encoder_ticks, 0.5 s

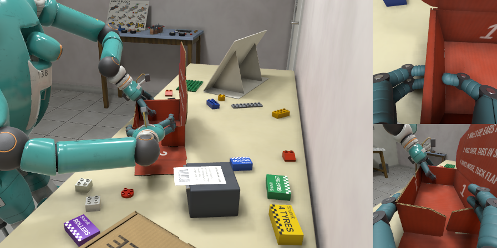R joints 34 38 -24 75 128 -69 -14, 470 -107 76, 3 99 -13, 98 -1 18, 114, tips 0 -66 146, 12 65 147, -12 66 146. L joints 65 44 -79 117 -163 83 4, 481 104 30, 67 2 -74, 1 -100 -1, 20, tips 0 20 128, 12 -17 130, -12 -17 130. Torso joints 473. Base. Camera 505 -1075 498, 7 91 -40, 100 -7 1
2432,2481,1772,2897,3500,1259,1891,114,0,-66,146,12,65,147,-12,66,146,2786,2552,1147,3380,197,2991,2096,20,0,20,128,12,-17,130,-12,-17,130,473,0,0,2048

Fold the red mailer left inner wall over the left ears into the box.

2425,2535,1779,3008,3513,1300,1978,120,0,-69,146,12,68,147,-12,68,147,2786,2550,1141,3375,194,2995,2094,5,0,7,122,12,-5,125,-12,-6,125,471,0,0,2048
